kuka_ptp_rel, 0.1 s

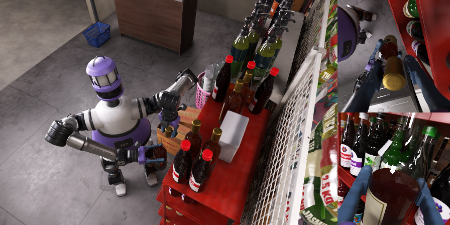R joints 138 0 -132 112 -54 -44 -173, 402 187 1282, 18 98 0, 98 -18 0, 72. L joints 160 28 -124 73 -35 113 167, 401 226 1468, 1 -2 -100, 78 62 0, 38. Torso joints 318. Camera 928 51 2326, -58 19 -79, 30 95 1

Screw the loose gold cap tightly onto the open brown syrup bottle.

R: PTP_REL {A1 -0.01, A2 -0.05, A3 0.03, A4 -0.11, A5 -0.01, A6 0.08, A7 0.07}
R: GRIP(62.3)
L: PTP_REL {A1 -0.57, A2 -1.85, A3 0.68, A4 -0.96, A5 0.62, A6 0.12, A7 0.00}
L: GRIP(0.0)
